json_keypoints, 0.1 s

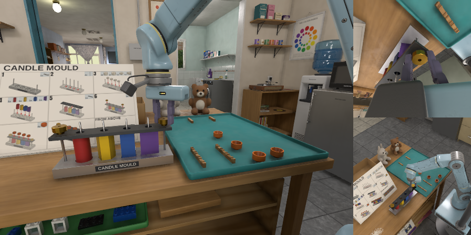R 415 261 114, 0 0 -100, -64 -77 0, 28. Base. Camera -26 321 232, 94 -23 -25, -24 -97 -1
{"arm": {"points": [415.3, 261.0, 234.3, 430.1, 280.0, 114.3, 399.4, 243.0, 114.3]}, "base": [0.0, 0.0, 0.000]}

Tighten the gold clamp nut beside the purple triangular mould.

{"arm": {"points": [416.3, 260.5, 234.3, 429.6, 274.4, 114.3, 401.9, 247.6, 114.3]}, "base": [0.0, -0.1, 0.000]}
